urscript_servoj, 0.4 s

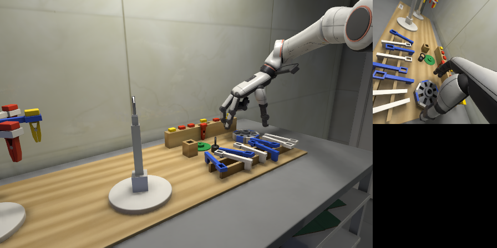R joints 17 69 33 8 98 -129, 797 -81 75, 0 1 -100, 26 97 1, 128, tips 22 -10 176, 33 140 180, 9 139 178, -14 57 94, -30 55 85. Torso joints 461. Base. Camera 64 407 329, 91 -31 -29, -33 -94 -2
servoj([0.2917, 1.1991, 0.5796, 0.1367, 1.7120, -2.2435])
rq_move(16)
set_thumb([0.022, -0.010, 0.176])
set_index([0.033, 0.140, 0.180])
set_middle([0.009, 0.139, 0.178])
set_ring([-0.014, 0.057, 0.094])
set_little([-0.030, 0.055, 0.085])
set_torso([0.461])
set_base([0.000, 0.000, 0.0000])

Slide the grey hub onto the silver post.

servoj([0.2920, 1.2352, 0.5853, 0.1485, 1.6723, -2.2585])
rq_move(42)
set_thumb([0.022, 0.000, 0.177])
set_index([0.034, 0.135, 0.178])
set_middle([0.009, 0.133, 0.178])
set_little([-0.030, 0.055, 0.084])
